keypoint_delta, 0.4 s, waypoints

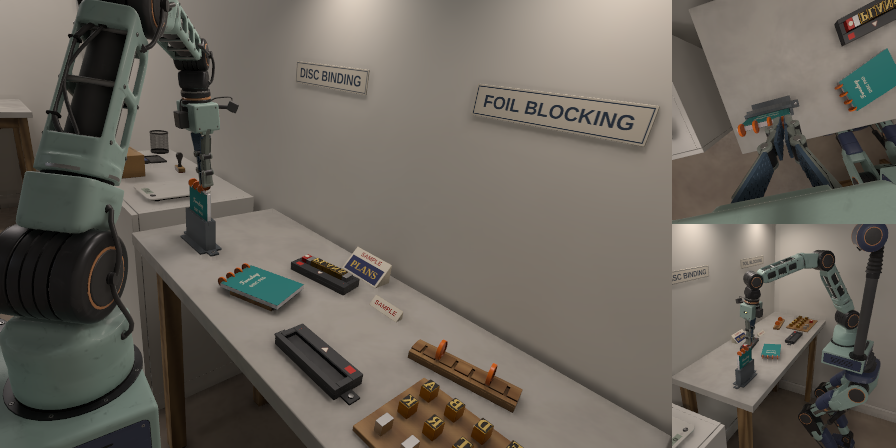R -289 298 971, 8 100 6, 67 -1 -75, 4. Base. Camera 491, 4 37 93, 99 -10 0

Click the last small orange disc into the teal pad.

R501515500503501497497501503 B500501500
